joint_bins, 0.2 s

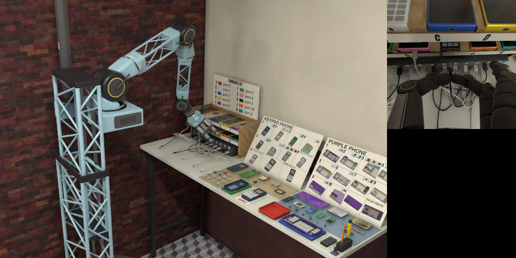R joints -7 62 17 107 47 -36 54, 785 199 108, 60 -6 -80, -6 -100 3, 0, tips 0 -14 158, 30 95 176, 0 9 161, -30 95 176. Torso joints 764. Camera -784 -1840 1063, 55 76 -34, 81 -58 1

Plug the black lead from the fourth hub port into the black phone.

128 130 126 122 130 132 125 0 128 128 128 128 128 128 128 128 128 128 128 128 128
